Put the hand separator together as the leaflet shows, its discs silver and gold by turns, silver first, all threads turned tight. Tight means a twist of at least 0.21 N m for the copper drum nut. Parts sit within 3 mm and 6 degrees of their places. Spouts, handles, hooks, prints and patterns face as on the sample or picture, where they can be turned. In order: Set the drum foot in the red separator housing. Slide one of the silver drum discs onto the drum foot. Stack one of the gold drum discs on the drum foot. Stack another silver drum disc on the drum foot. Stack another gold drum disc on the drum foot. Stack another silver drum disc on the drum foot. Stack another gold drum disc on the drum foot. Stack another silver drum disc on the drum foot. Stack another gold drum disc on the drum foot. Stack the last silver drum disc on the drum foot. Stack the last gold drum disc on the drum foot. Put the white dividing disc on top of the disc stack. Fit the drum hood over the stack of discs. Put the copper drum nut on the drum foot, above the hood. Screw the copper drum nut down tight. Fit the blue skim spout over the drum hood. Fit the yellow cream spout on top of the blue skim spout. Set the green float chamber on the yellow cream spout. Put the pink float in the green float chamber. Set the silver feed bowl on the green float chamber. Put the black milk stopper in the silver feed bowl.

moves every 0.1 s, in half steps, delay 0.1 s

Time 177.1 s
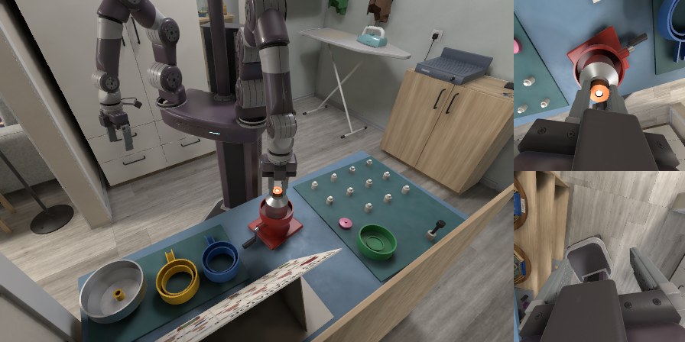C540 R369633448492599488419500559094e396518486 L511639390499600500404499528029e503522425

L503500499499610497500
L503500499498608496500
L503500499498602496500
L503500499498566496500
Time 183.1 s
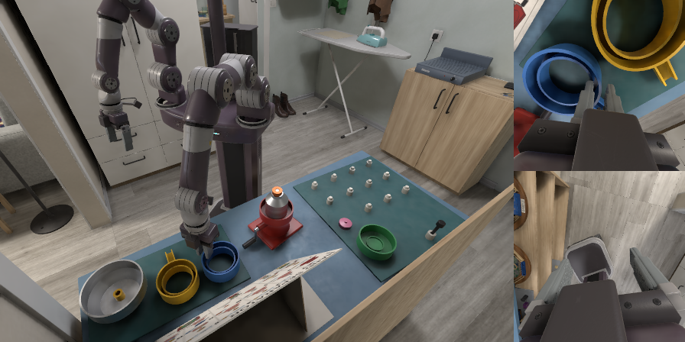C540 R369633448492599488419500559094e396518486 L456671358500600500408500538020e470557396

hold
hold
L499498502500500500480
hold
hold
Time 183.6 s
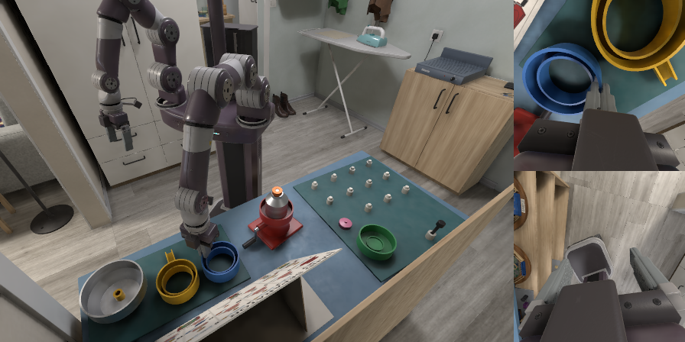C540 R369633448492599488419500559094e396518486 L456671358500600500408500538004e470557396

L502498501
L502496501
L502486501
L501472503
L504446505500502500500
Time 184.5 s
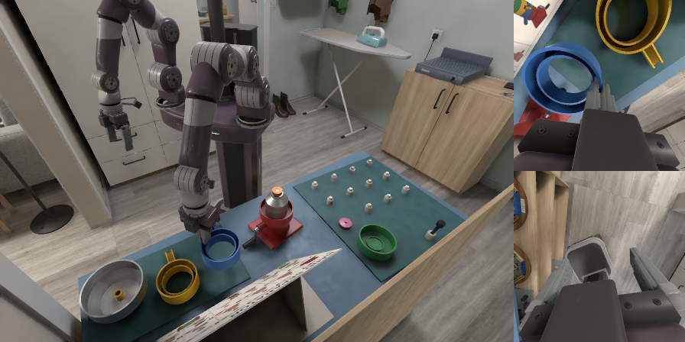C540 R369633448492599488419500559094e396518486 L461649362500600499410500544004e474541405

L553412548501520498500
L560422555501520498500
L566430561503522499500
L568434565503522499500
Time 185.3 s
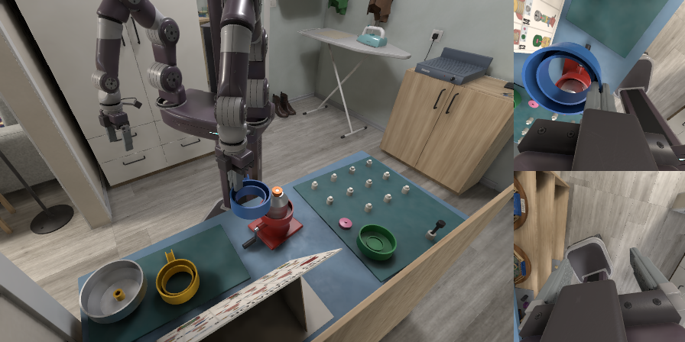C540 R369633448492599488419500559094e396518486 L485622384499600499425500566004e490516435

L577464570501514498500
L572504567503510499500
L562544556503508499500
L541572537
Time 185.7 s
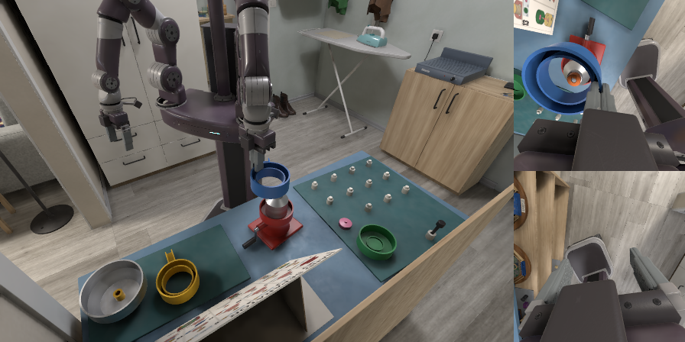C540 R369633448492599488419500559094e396518486 L500624398499600500431499572004e495513444

L521578520
L508564510
L504540505
L501518503
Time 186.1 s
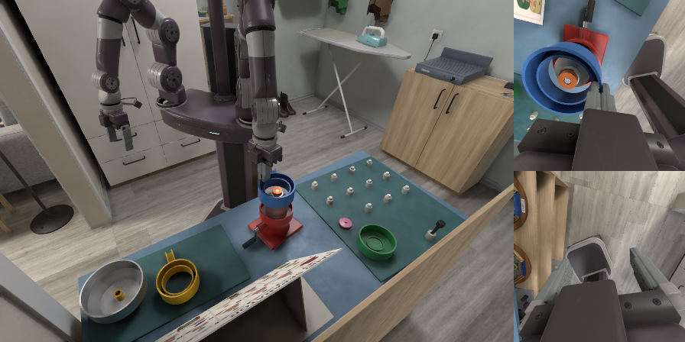C540 R369633448492599488419500559094e396518486 L502635400499600500431499572004e497518435

hold
hold
hold
L502512501498496499500
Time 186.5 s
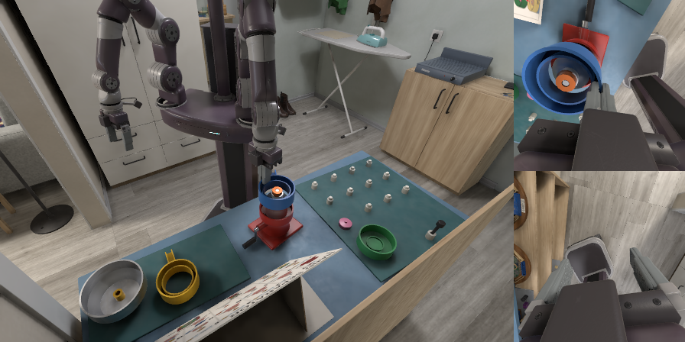C540 R369633448492599488419500559094e396518486 L502636400500600500431500572004e497518435

L502526501498494499500
L500542500500494500500
L500550500
L500544500
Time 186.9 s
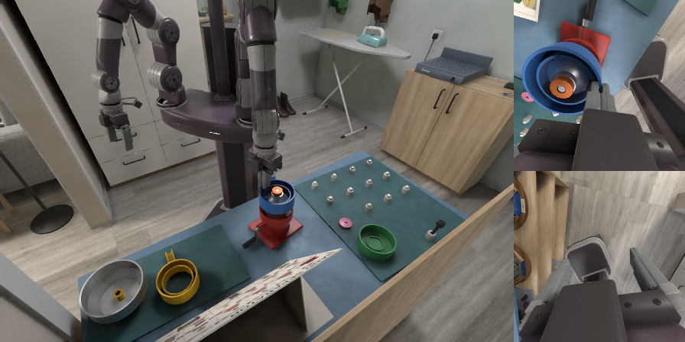C540 R369633448492599488419500559094e396518486 L502644400500600500429500570004e498522428

L501530503
L499512502
L499502502
hold
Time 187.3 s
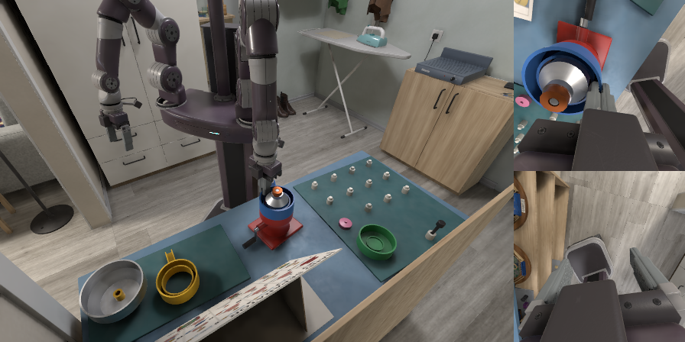C540 R369633448492599488419500559094e396518486 L502647400500600500429500570004e498525425

hold
L499500502500500500516
hold
hold
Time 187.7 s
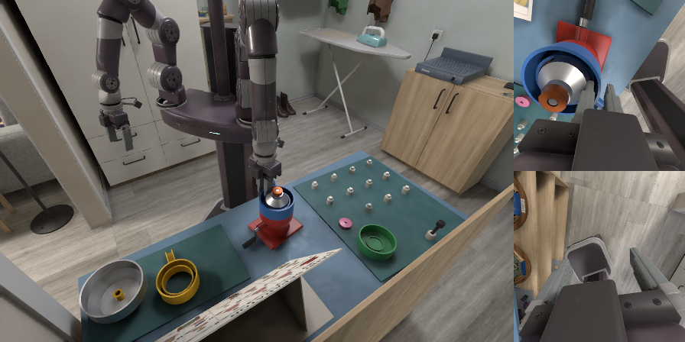C540 R369633448492599488419500559094e396518486 L502648400500600500429500570020e498525425

L503500499
L503498499
L501488498
L496476495
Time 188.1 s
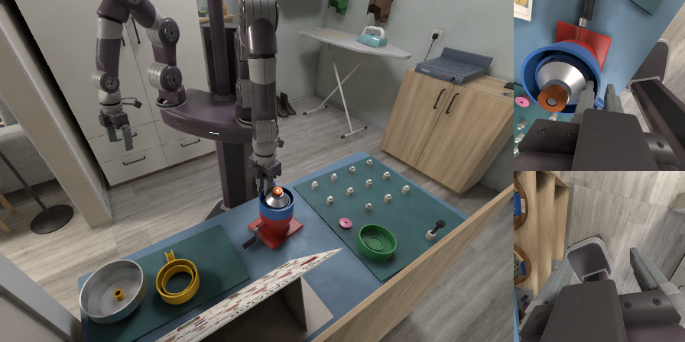C540 R369633448492599488419500559094e396518486 L502647400500600500429500570020e498524425

L475464483500504500500
L454462467500506500500
L431480451500508500500
L417502440500506500500
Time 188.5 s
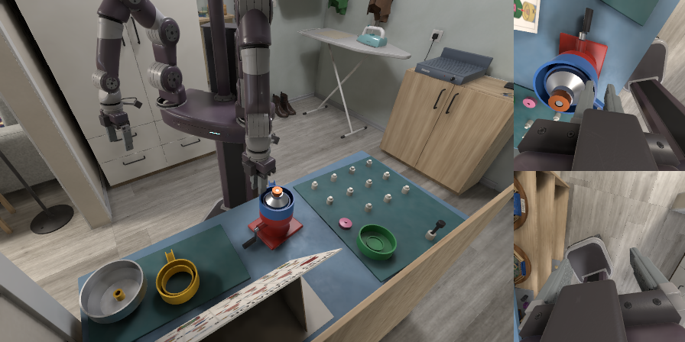C540 R369633448492599488419500559094e396518486 L491641392501600500432500573020e493522427

L409516433
L409518433
L408516435
L410516436499496502500
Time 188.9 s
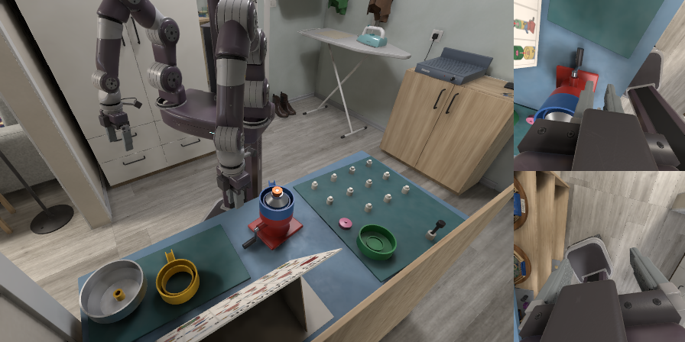C540 R369633448491599488419500559094e396518486 L476644380501600500432501573020e483528417

L408516435499492502500
L408518435498490503500
L408518435498488503500
L410516436499488502500
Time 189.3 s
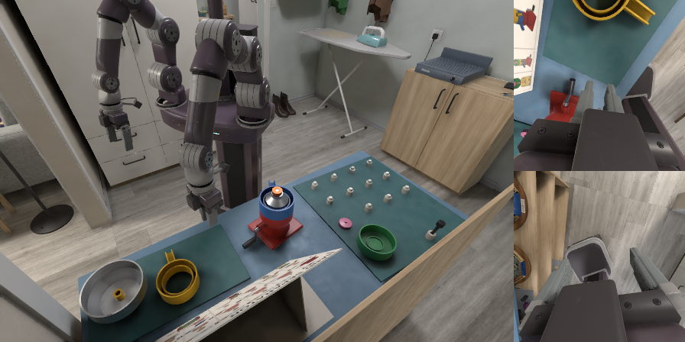C540 R368633448492599488419500559094e396518486 L457648366501600500427500569020e473538408

L410516436499486502500
L411518434499484502500
L415524436499484502500
L419534441499484502500
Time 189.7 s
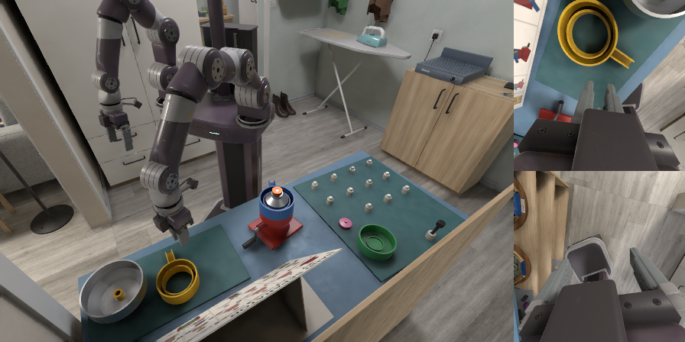C540 R368633448492599488419500559094e396518486 L439652352501600501420500560020e462551401

L436552454498486503500
L458566470498492503500
L479558485497496501500
L491540495497498501500
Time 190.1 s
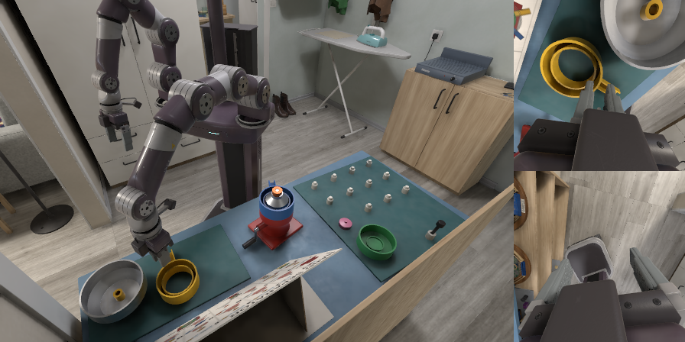C540 R368633448492599488419500559094e397518487 L429663345501600501416500555020e456568395

L498520499
hold
hold
hold
L502508501
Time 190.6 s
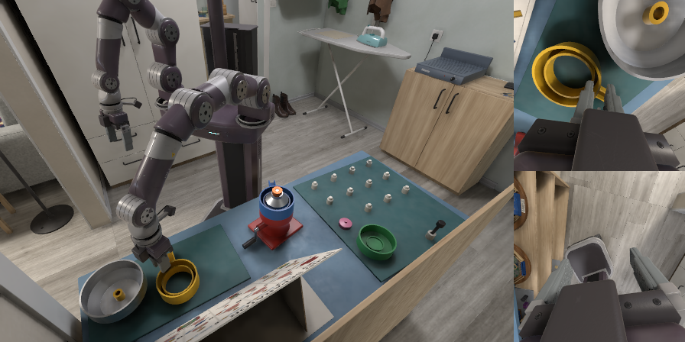C540 R368633448492599488419500559094e396518486 L429666345500600500416500555020e456570395

L502520501
L502526501
L502524501
L501514503
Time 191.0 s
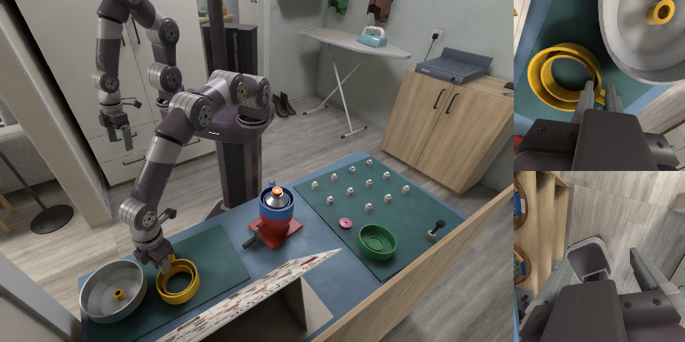C540 R368633448492599488419500559094e396518486 L429670345500600500416500555020e456573394

hold
hold
L502498501
hold
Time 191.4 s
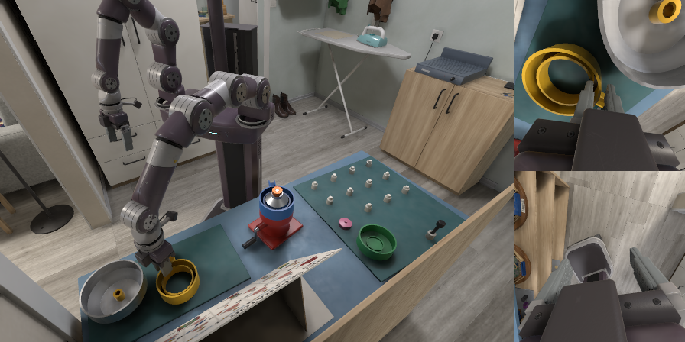C540 R368633448492599488419500559094e397518486 L429672345500600500416500555020e456574394

hold
L502498501500500500480
hold
L501498503
hold
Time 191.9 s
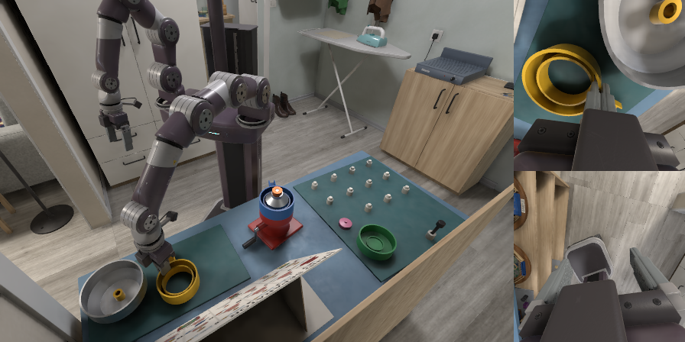C540 R368633448492599488419500559094e396518486 L429672345500600500416500555004e456574394

L501492503
L502480501
L510460506500498500500
L526440516500494500500
L545428530500490500500
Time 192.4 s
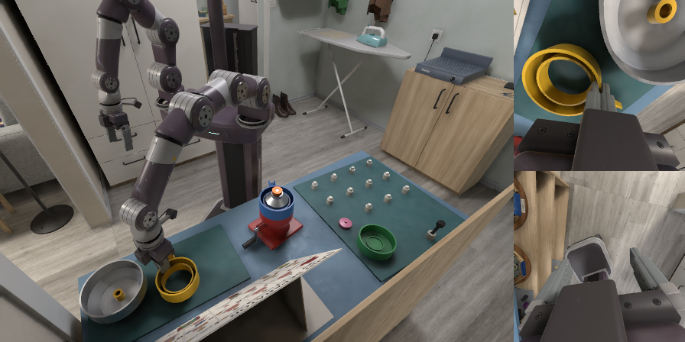C540 R368633448492599488419500559094e396518486 L431665346500600500415500553004e457566396

L564426541500484500500
L575428546501482498500
L579430548503480499500
L580432549503478499500
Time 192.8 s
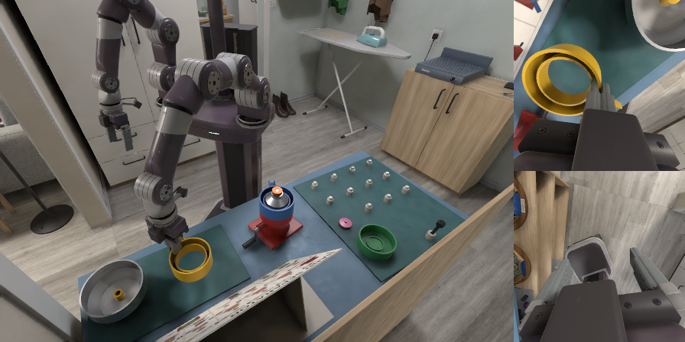C540 R369633448492599488419500559094e396518486 L445650354500600499409500542004e466547402

L579432551501478498500
L578430550501478498500
L579430551503476499500
L580430549503474499500
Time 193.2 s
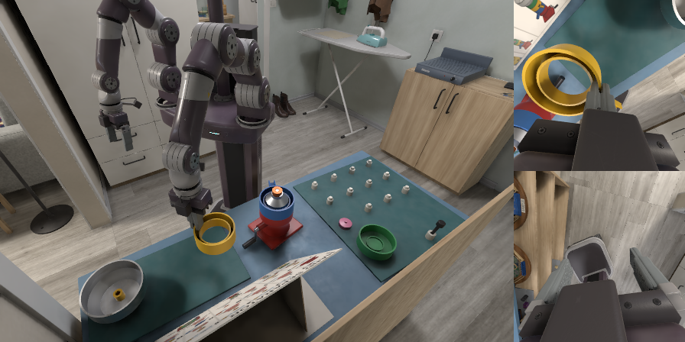C540 R369633448492599488419500559094e396518486 L461636364499600499404500527004e477531413

L580432549501474498500
L581436552501472498500
L584444554501470498500
L588464556501466498500
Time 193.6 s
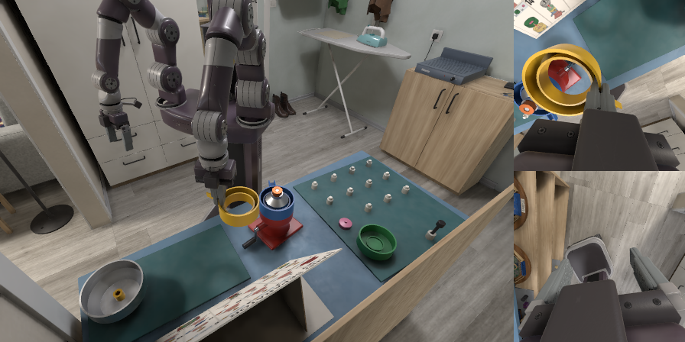C540 R369633448492599488419500559094e396518486 L475625373499600499401499511004e487520426

L591494558501464498500
L586524555503466499500
L572546544501472498500
L551550531501480498500
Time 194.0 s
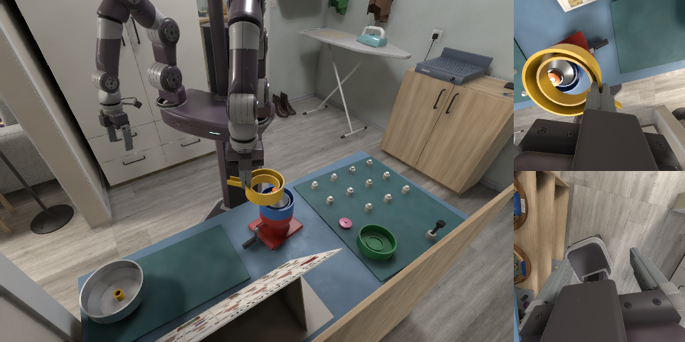C540 R369633448492599488419500559094e396518486 L492626384499600500401499487004e493518432

L532540520501488498500
L517522510501494498500
hold
L501500503
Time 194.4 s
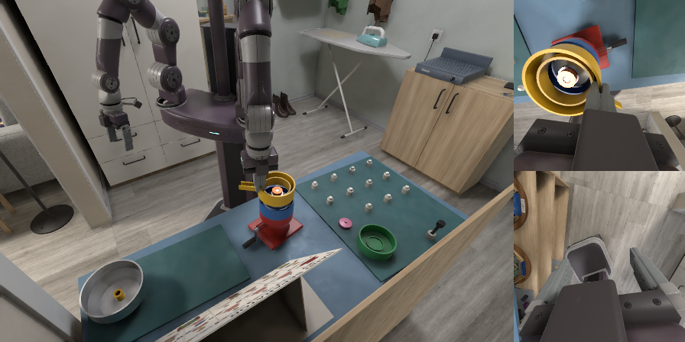C540 R369633448492599488419500559094e396518486 L498633387500600500402500479004e495520429

hold
hold
L502506501
L503514499
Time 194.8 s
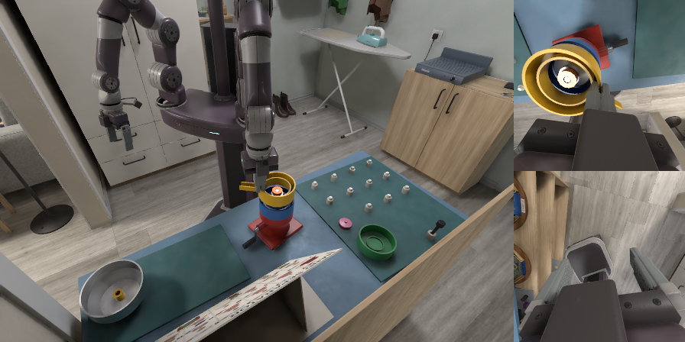C540 R369633448492599488419500559094e396518486 L498634387500600500402500479004e495520429

L503512499
hold
L500506500
L499512502
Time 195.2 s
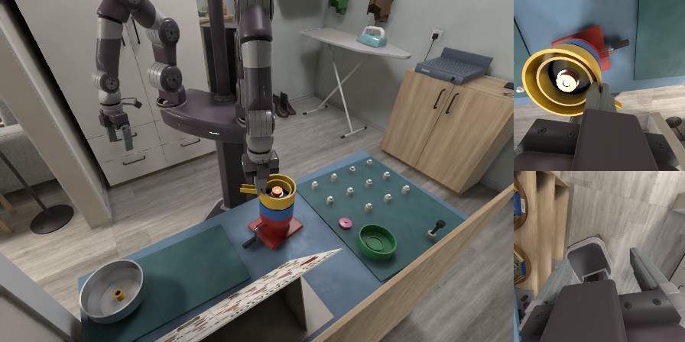C540 R369633448492599488419500559094e396518486 L498636387500600500402500479004e495521427

L501510503
L502504501
hold
hold
L499500502500500500516
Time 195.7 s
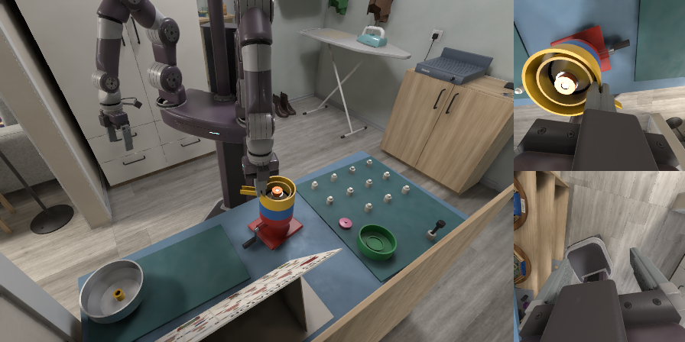C540 R369633448492599488419500559094e396518486 L499637387500600500402500479004e496522426

hold
hold
hold
L502492501
L502480501500498500500
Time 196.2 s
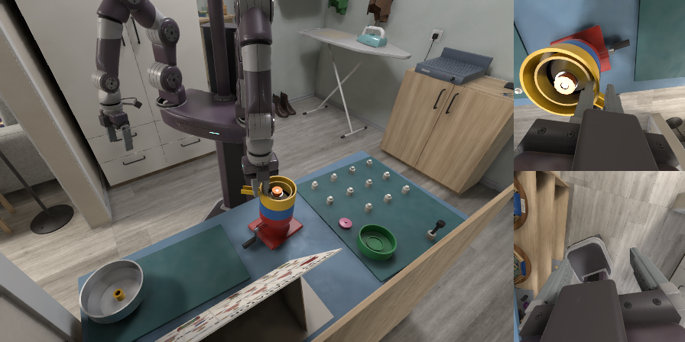C540 R369633448492599488419500559094e396518486 L498637387500600500402500479020e496522427

L514460499500494500500
L536442498500490500500
L565448497500482500500
L593476493500474500500
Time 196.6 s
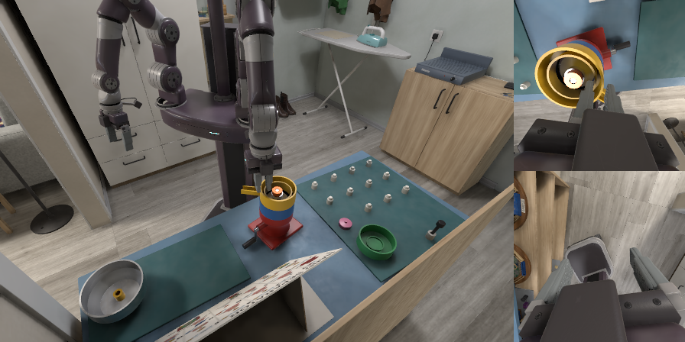C540 R369633448492599488419500559094e396518486 L503628386500600500403500474020e498518432

L612504493500470500500
L617520492501470498500
L617526492501472498500
L617526492499474497500
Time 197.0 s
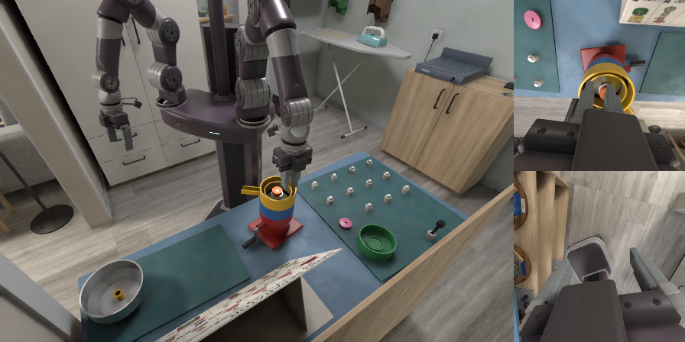C540 R369633448492599488419500559094e396518486 L528630384499600500412499453020e509522428

L617524492499476497500
L616524493499478497500
L616524493499480497500
L616526493499482497500
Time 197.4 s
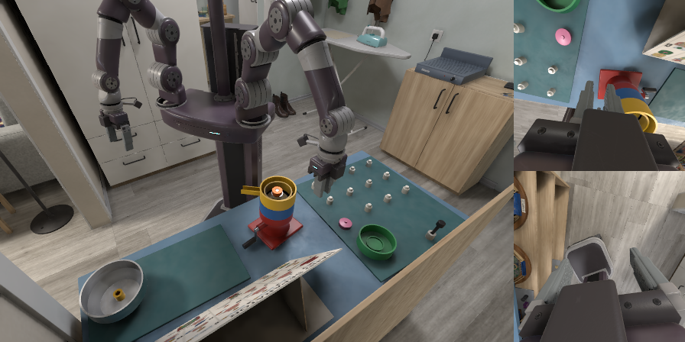C540 R369633448492599488419500559094e396518486 L552635382499600500420499440020e523529423

L617526492499484497500
L616526491499486497500
L615526492499488497500
L612530493499490497500
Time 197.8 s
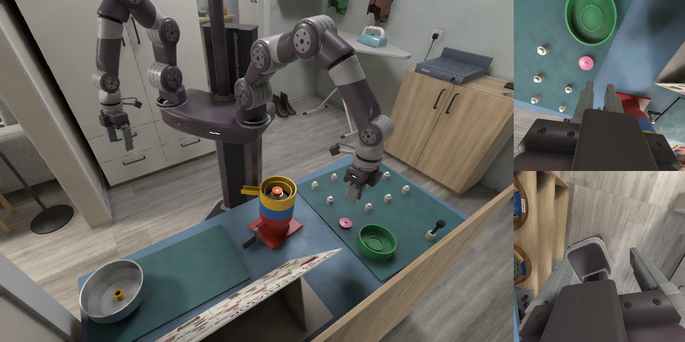C540 R369633448492599488419500559094e396518486 L573640381499600500426499433020e537541419

L606542494499492497500
L596562493499494497500
L574580494499496497500
L549590497
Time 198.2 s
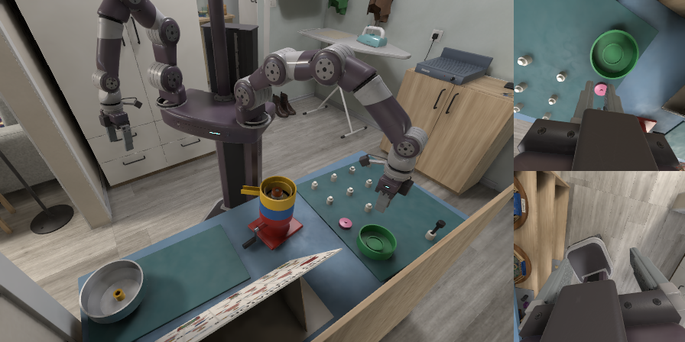C540 R369633448492599488419500559094e396518486 L594650379499600500430499429020e550559416

L526580499499498497500
L511558502
L504532500
L499512502
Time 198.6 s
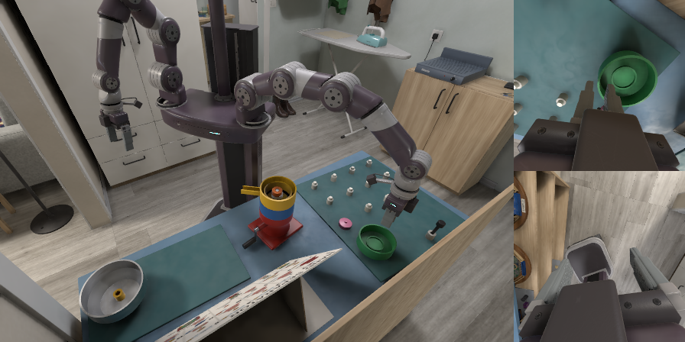C540 R369633448492599488419500559094e396518486 L599665379500600500431500428020e553571415

hold
hold
hold
L500506500500500500504
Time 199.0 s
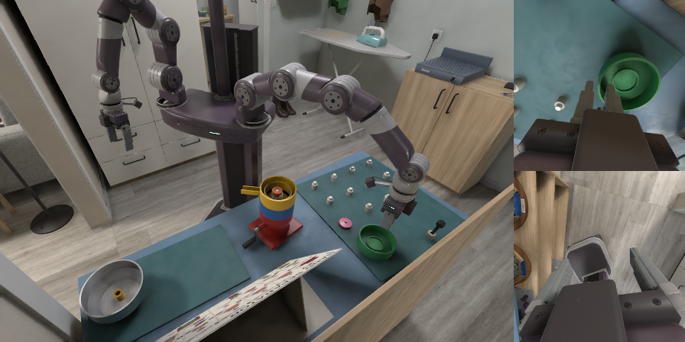C540 R369633448492599488419500559094e396518486 L599666379500600500431500428020e553571415

L500518500
L498532499
L498542499
L498538499
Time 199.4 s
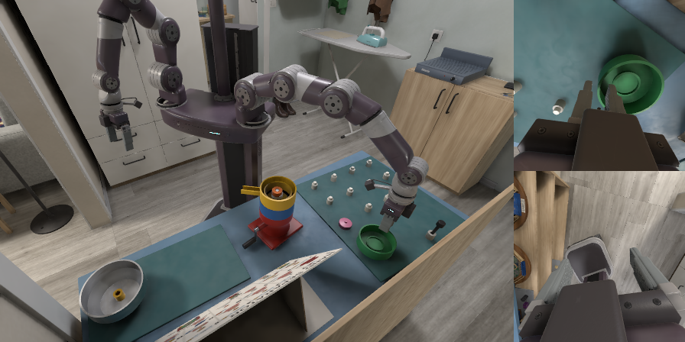C540 R369633448492599488419500559094e396518486 L599672378500600500431500428024e554576414

L500524500
L499510502
hold
hold
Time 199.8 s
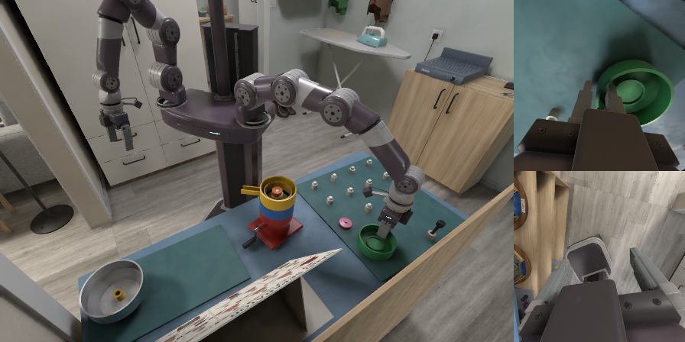C540 R369633448492599488419500559094e396518486 L599676378500600500431500428024e554579414

hold
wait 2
L497496501
hold
hold
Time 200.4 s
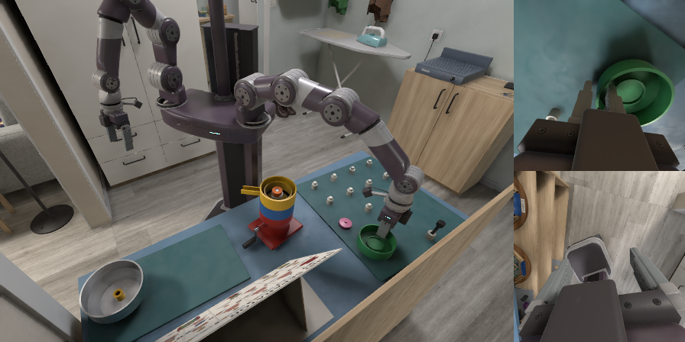C540 R369633448492599488419500559094e396518486 L599675378500600500431500428024e554579414

hold
L499498502500500500476
hold
hold
hold
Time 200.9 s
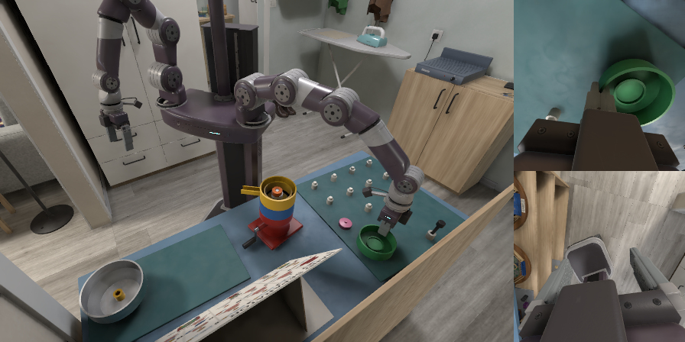C540 R369633448492599488419500559094e396518486 L599675378500600500431500428004e554579414

L499490502
L499478502
L493452503
L485424505500502500500
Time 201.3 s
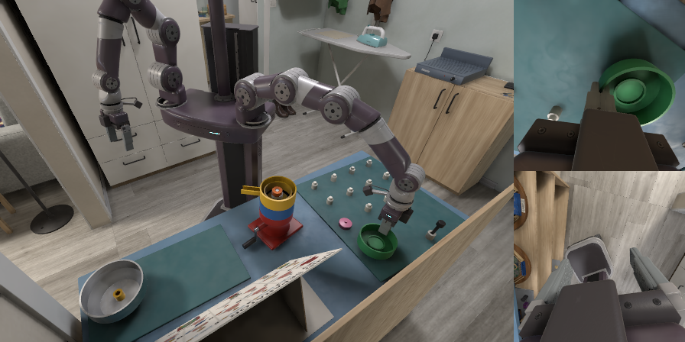C540 R369633448491599488419500559094e396518486 L598669378500600500431500428004e553575414

L467406508500504500500
L446402512500508500500
L428406515500512500500
L414416518501514503500
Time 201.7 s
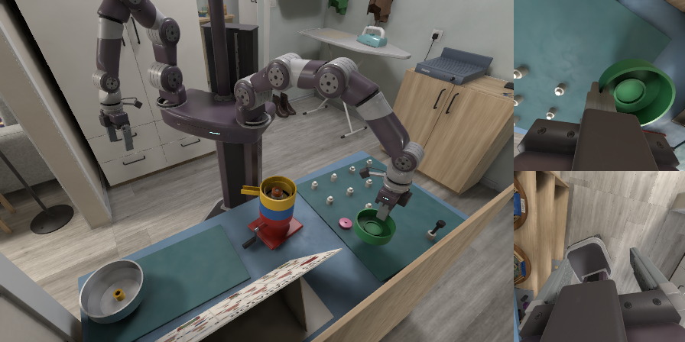C540 R369633448491599488419500559094e396518486 L589653380501600499427501432004e546554417

L406422520501514503500
L403424521501516503500
L403426521502518501500
L403428521502518501500
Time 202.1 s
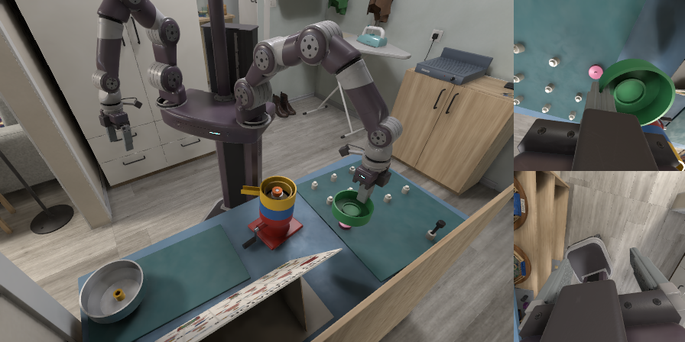C540 R369633448491599489419500559094e396518486 L568636384502600499419501442004e532535422

L399432520501520503500
L395442523502522504500
L389454524501524503500
L385470524501526503500
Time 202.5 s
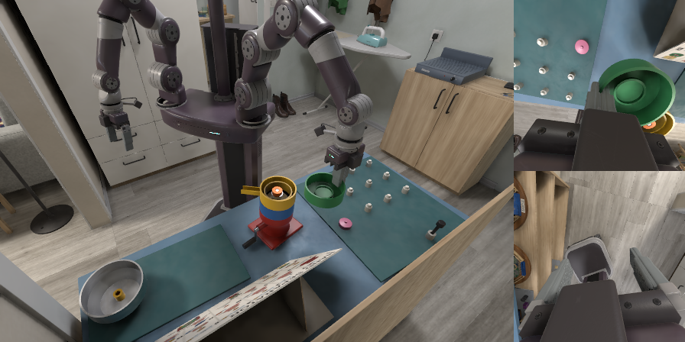C540 R369633448491599489419500559094e396518486 L547625389501600499411501455004e517523430

L385488524501528503500
L392502523501530503500
L412510517501526503500
L441510513501518503500
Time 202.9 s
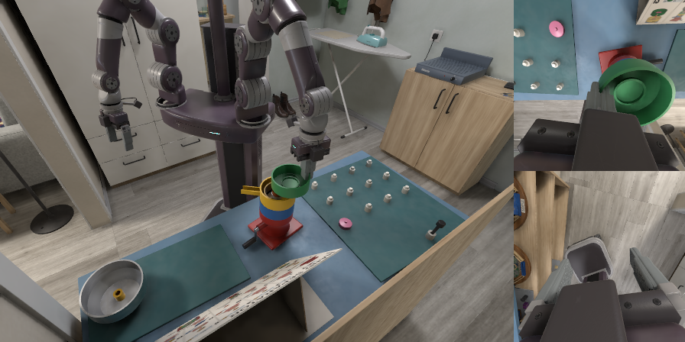C540 R369633448492599488419500559094e396518486 L527626392501600500404501472004e506518436

L467506508501510503500
L486502503
L495500501
hold
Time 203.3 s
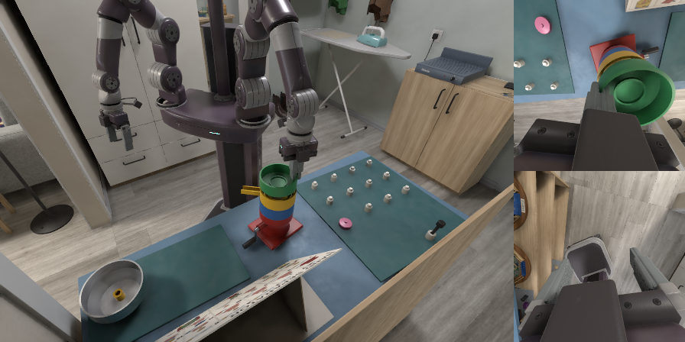C540 R369633448492599488419500559094e396518486 L524626393500600500403500475004e505518436

hold
L501506503
L502514501
L502518501
L500516500
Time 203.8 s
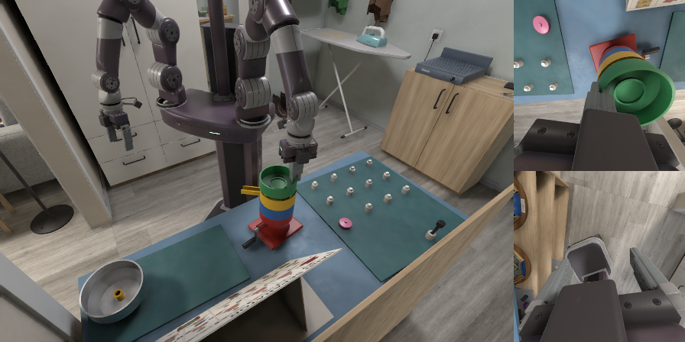C540 R369633448492599488419500559094e396518486 L524629393500600500403500475004e506519435

L499510502
hold
hold
hold
hold
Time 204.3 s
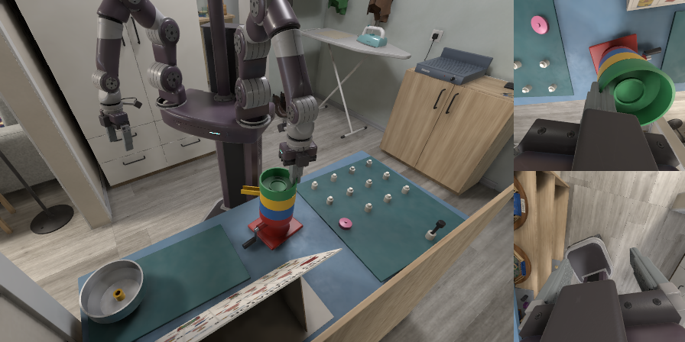C540 R369633448492599488419500559094e396518486 L524630393500600500403500475004e506519434

hold
L500500500
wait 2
L499500502500500500540
L499500502500500500540
L500500500500500500540
L500500500498500499514
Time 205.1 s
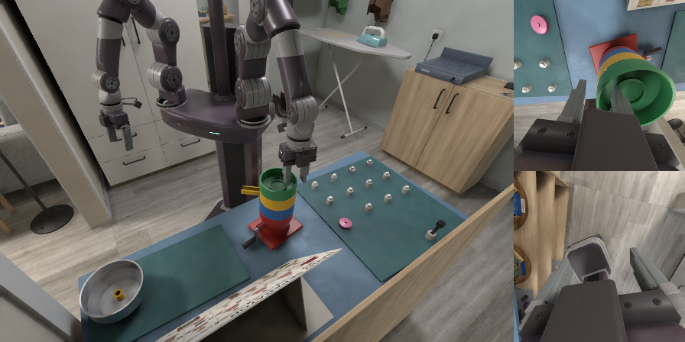C540 R369633448492599488419500559094e396518486 L524631393500600500403500475056e506520434

hold
L501498503500500500500
L501490503
L502478501
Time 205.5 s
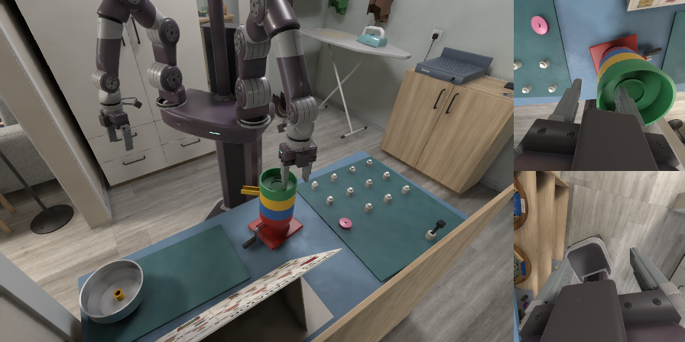C540 R369633448492599488419500559094e396518486 L525630393500600500403500475056e506519434

L509458501498496499500
L522436499497490498500
L545446499495480497500
L570484496491472495500
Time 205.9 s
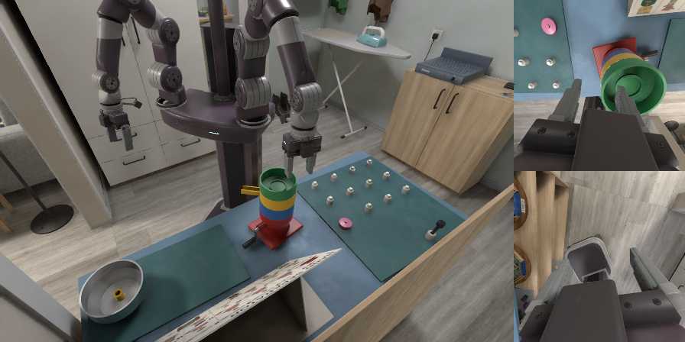C540 R369633448492599488419500559094e396518486 L531620393502600497406500466056e505516440

L587528495490466494500
L593556493488466493500
L594570492488466493500
L593574493489468491500
